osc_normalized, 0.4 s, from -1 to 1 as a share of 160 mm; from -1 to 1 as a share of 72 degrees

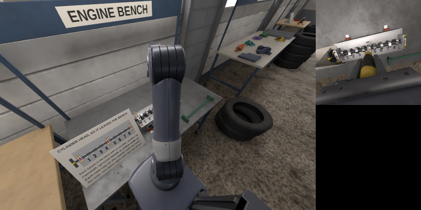R 464 -276 331, -1 0 -100, 6 -100 0, 33. Base. Head -40 48. Camera 1 101 778, 51 -43 -74, -65 -76 0

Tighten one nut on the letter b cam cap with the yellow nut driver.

[0.000, 0.004, -0.003, 0.003, -0.001, -0.672, 0.99, 0.000, 0.000, 0.000, 0.000, 0.000]
